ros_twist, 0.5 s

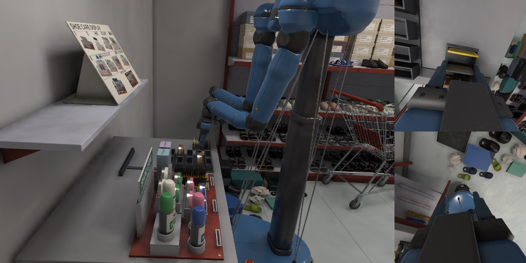R 295 -484 847, 1 0 -100, -79 -62 -1, 59. L 375 -123 856, 15 0 -99, 0 -100 0, 59. Base. Camera 435 1236 1421, -2 -94 -35, -100 0 5

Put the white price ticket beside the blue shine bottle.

right_twist: {linear: {x: 0.000, y: 0.000, z: 0.000}, angular: {x: 0.00, y: 0.00, z: 0.00}}
right_gripper: {position: 0.059}
left_twist: {linear: {x: 0.036, y: 0.064, z: 0.116}, angular: {x: 0.00, y: -0.02, z: 0.00}}
left_gripper: {position: 0.056}
cmd_vel: {linear: {x: 0.000, y: 0.000}, angular: {z: 0.000}}
